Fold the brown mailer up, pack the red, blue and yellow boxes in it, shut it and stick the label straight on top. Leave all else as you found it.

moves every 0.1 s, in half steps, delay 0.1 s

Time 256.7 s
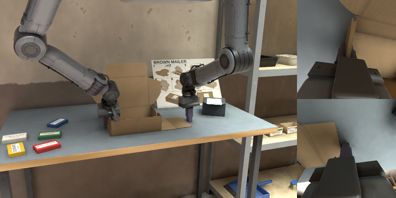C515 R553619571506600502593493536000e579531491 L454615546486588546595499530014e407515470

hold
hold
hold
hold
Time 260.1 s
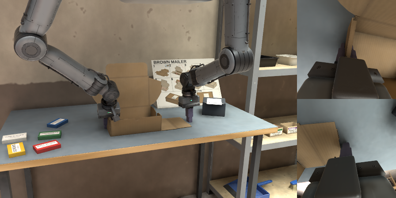C515 R553619571506600502593493536000e579531491 L454616545487588545595499530014e407515470

hold
hold
hold
hold
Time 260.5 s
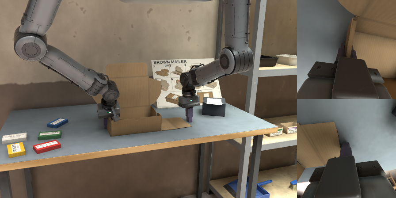C515 R553619571506600502593493536000e579531491 L454616545487588545595499530014e407515470

hold
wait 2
L494532498508500503510
L495532497508500503506
hold
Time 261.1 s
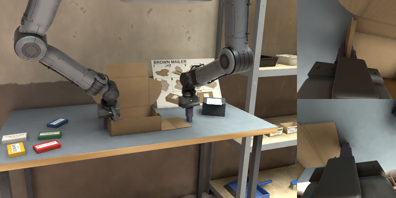C515 R553619571506600502593493536000e579531491 L454616545487588545595499530014e407515470

hold
hold
hold
hold
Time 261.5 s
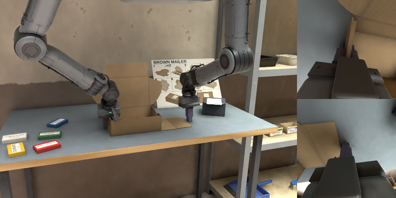C515 R553619571506600502593493536000e579531491 L454616545487589545595499530020e407515470

hold
hold
L493526500508500506480
R500506500 L493520500
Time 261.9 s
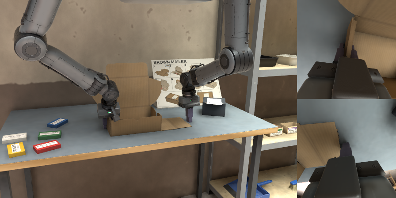C515 R553619571506600502593493536000e579531491 L454616545487589545595499530015e407515470

R494506498 L494518501
R487506498
R479506498
R473504496502498501500
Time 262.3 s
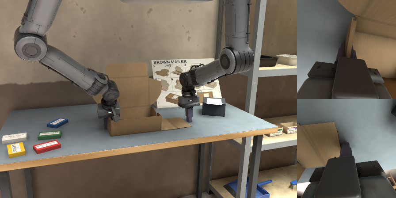C515 R553619571507600502593493536000e579531491 L454616545487589544595500530014e407515470

R479500495513498506500
R489492495524498514500
R492486494529498517500
R489484495528498519500
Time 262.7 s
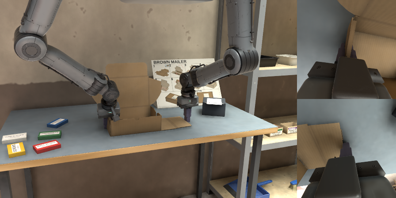C515 R550617571501599515593494535000e582531486 L454616545487589545596499530014e407515470

R487482494518510517500
R487480491504520515500
R482472490493512507500
R478466490482500498514
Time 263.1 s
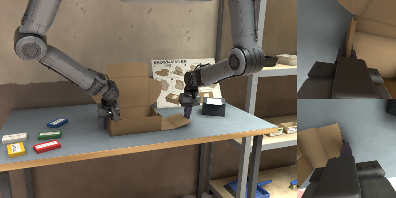C515 R549613570493597525597500526000e583530477 L454616545487589544596500529014e407515470

R472472491475494498500
R469484489472490503534
R455494484469492510500
R444502479472496517500
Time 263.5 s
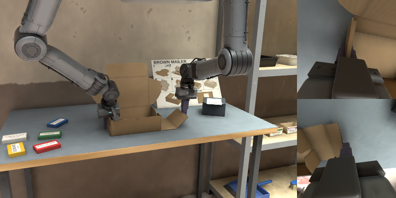C515 R545607569493600507596504529005e575531480 L454616545486588544595500530014e407515470

R447512478481498514500e448500520 L497518501
Re498500518
R504500498e518502517
Re519502518
